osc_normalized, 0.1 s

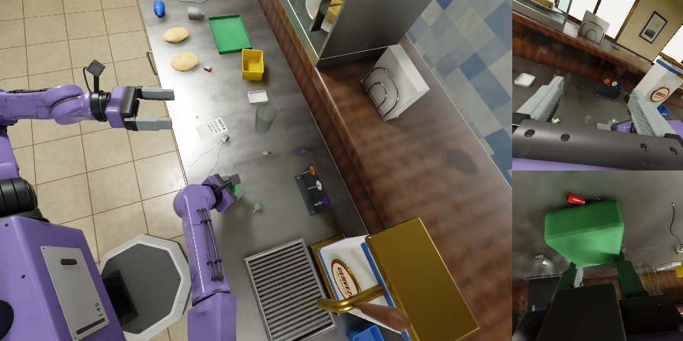R 563 55 36, 66 9 -75, -14 99 0, 49. L 480 252 255, 89 -44 -7, -41 -87 28, 94. Base. Camera 427 -116 773, 28 23 -93, 85 -52 12

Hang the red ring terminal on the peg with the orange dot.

[0.000, 0.000, -0.010, -0.002, 0.004, 0.000, -0.04, 0.000, 0.000, 0.000, 0.000, 0.000, 0.000, -1.00, 0.000, 0.000, 0.000]
